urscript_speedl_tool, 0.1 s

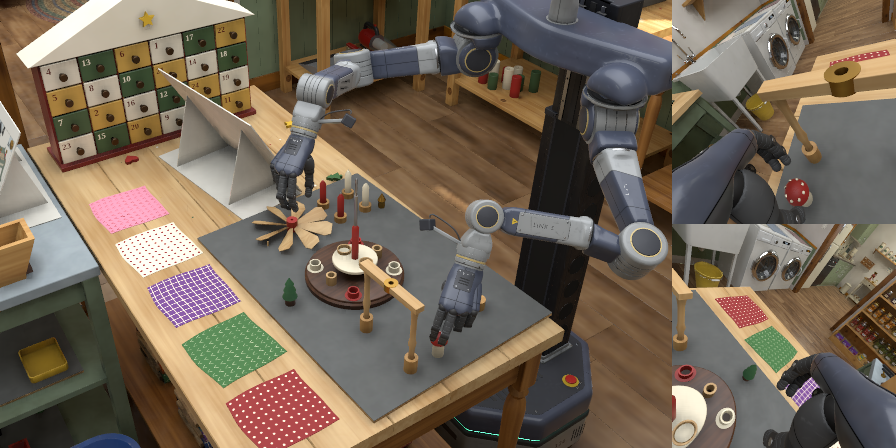R -79 960 1387, 7 100 -6, -54 -1 -84, 47, tips 15 16 125, 24 78 125, 7 78 125, -10 41 65, -21 39 59. L 209 1077 1109, -16 99 5, 27 0 96, 50, tips 15 -15 124, 24 -79 125, 6 -80 125, -10 -40 66, -21 -39 60. Base. Camera 1166, 0 60 80, 100 0 0

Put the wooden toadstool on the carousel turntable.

speedl(in_tool([-0.070, 0.027, 0.095, 0.06, -0.17, 0.14]), a=5) # right
rq_move(131) # right
set_thumb([0.000, 0.000, 0.000]) # right
set_index([0.000, 0.000, 0.000]) # right
set_middle([0.000, 0.000, 0.000]) # right
set_ring([0.000, 0.000, 0.000]) # right
set_little([0.000, 0.000, 0.000]) # right
speedl(in_tool([0.000, 0.000, 0.000, 0.00, 0.00, 0.00]), a=5) # left
rq_move(120) # left
set_thumb([0.000, 0.000, 0.000]) # left
set_index([0.000, 0.000, 0.000]) # left
set_middle([0.000, 0.000, 0.000]) # left
set_ring([0.000, 0.000, 0.000]) # left
set_little([0.000, 0.000, 0.000]) # left
set_base([0.000, 0.000, 0.00])
